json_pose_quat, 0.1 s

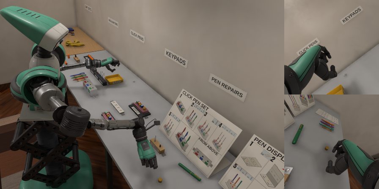R 519 -503 58, 18 -9 -98, 6 -99 10, 19, tips 17 23 106, 17 70 108, 6 43 74, -10 41 66, -21 39 60. L 520 362 171, 75 0 -66, -66 1 -75, 16, tips 17 -25 106, 17 -68 108, 7 -44 74, -10 -40 66, -21 -39 59. Base. Camera 223 -1138 919, 27 79 -54, 95 -29 6
{"right": {"position": [0.519, -0.503, 0.058], "rotation": [0.046, 0.995, 0.032, 0.087], "gripper": 0.019, "thumb": [0.017, 0.023, 0.106], "index": [0.017, 0.070, 0.108], "middle": [0.006, 0.043, 0.074], "ring": [-0.010, 0.041, 0.066], "little": [-0.021, 0.039, 0.060]}, "left": {"position": [0.520, 0.362, 0.171], "rotation": [0.294, -0.641, 0.646, -0.290], "gripper": 0.016, "thumb": [0.017, -0.025, 0.106], "index": [0.017, -0.068, 0.108], "middle": [0.007, -0.044, 0.074], "ring": [-0.010, -0.040, 0.066], "little": [-0.021, -0.039, 0.059]}, "base": [0.000, 0.000, 0.000]}

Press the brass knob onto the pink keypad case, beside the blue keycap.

{"right": {"position": [0.534, -0.547, 0.036], "rotation": [0.009, 0.994, 0.107, 0.016], "thumb": [0.017, 0.023, 0.107], "index": [0.017, 0.071, 0.108]}, "left": {"little": [-0.022, -0.039, 0.059]}}
